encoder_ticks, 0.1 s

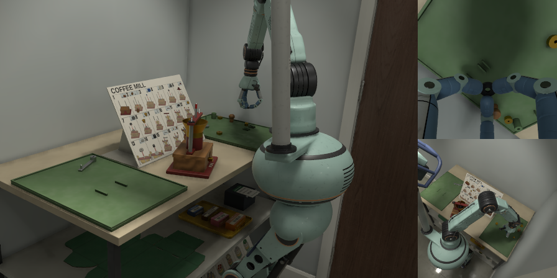R joints 45 28 110 8 37 -69, 318 -334 121, 0 -1 -100, 95 31 0, 16, tips 0 -16 132, 14 8 133, -14 7 133. Torso joints 287. Base. Camera -533 1267 563, 52 -79 -32, -82 -56 6
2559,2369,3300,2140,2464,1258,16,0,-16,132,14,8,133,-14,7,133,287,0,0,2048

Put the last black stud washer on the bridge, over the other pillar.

2532,2311,3345,2135,2479,1187,1,0,-13,131,9,5,130,-9,5,130,287,0,0,2048
